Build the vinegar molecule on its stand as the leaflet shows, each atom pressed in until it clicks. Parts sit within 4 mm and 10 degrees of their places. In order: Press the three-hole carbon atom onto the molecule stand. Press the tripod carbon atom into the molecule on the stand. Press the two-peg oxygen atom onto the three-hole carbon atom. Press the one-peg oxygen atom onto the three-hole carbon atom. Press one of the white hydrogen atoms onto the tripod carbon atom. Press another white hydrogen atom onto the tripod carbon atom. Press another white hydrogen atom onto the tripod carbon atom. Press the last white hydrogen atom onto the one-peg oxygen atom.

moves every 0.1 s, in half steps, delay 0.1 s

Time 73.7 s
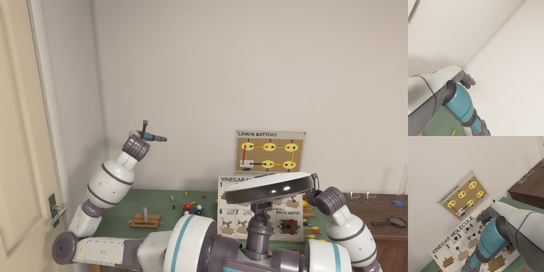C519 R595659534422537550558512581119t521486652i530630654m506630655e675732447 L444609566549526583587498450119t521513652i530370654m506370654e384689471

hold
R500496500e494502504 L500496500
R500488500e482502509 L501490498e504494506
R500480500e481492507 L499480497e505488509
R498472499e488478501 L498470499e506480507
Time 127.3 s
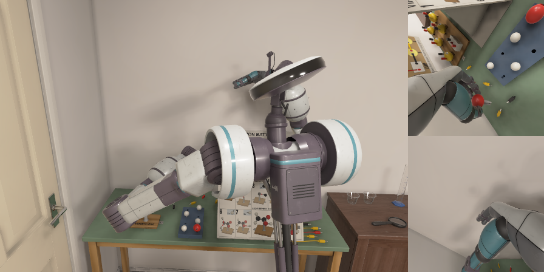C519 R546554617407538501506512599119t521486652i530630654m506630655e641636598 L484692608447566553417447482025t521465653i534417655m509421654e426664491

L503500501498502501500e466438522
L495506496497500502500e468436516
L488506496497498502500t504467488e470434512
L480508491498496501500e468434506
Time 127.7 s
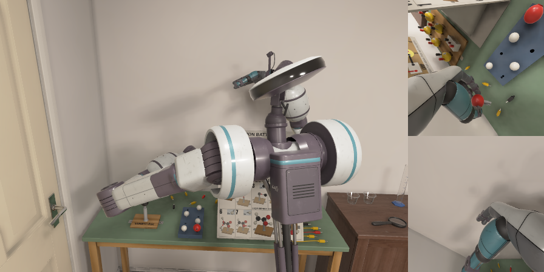C519 R546553617407538501506512599119t521486652i530630654m506630655e641635598 L483693608444565551419444483025t520464653i535417655m508422654e417647497

L477512486498496501500e471438502
L471510485497494502500e474442500
L467506486498494504500e477442498
L466510484498494504500e480446494
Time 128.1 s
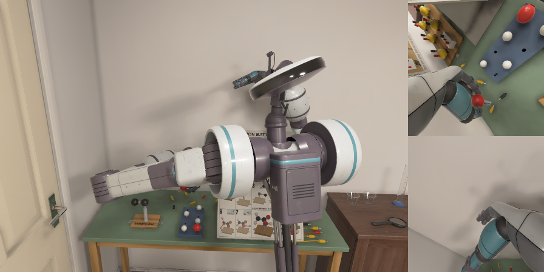C519 R546554617407538501506512599119t521486652i530630654m506630655e641635598 L478695605441565548421442481025t520464653i535417655m508422654e413637497

L466510484498492501500e480450491
L465508482498490501500e482454490
L466508481498492501500e485460491
L466504484498492501500e486462490
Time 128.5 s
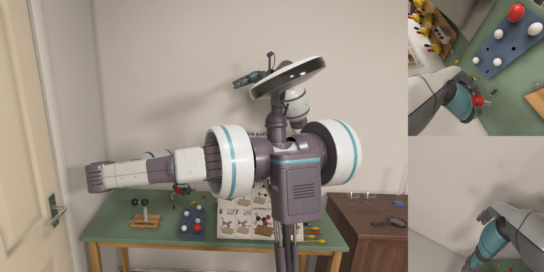C519 R546554617407538501506512599119t521486652i530630654m506630655e641636598 L470697602437564544423441476025t520464653i535417655m508422654e408627496

L469506485498492501500e490468492
L472504487498494501500e493474493
L478504488498494501500e494478494
L482504490498494501500e495482496
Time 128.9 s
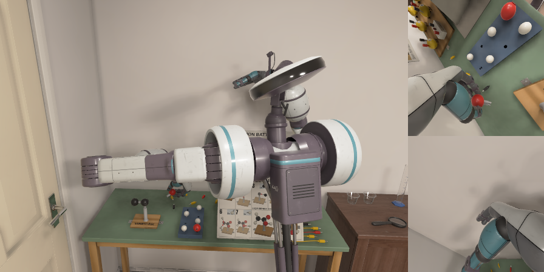C519 R546554617407538501506512599119t521486652i530630654m506630655e641636598 L462698598434563540425439472025t520464653i535417655m508422654e405618493

L487502491e497488495
L491502494498498501500e498492497
hold
hold
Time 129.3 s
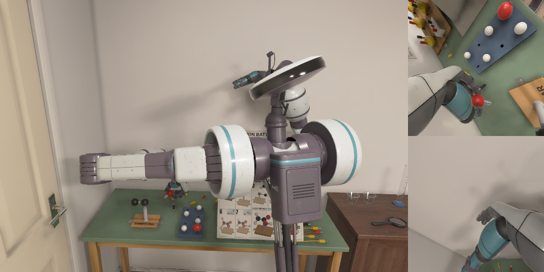C519 R546554617407538501506512599119t521486652i530630654m506630655e641636598 L460699597432563538426439471025t520464653i535417655m508422654e405616493

hold
L496500500498496504500
L491500501495494508500
L487502501493490514500
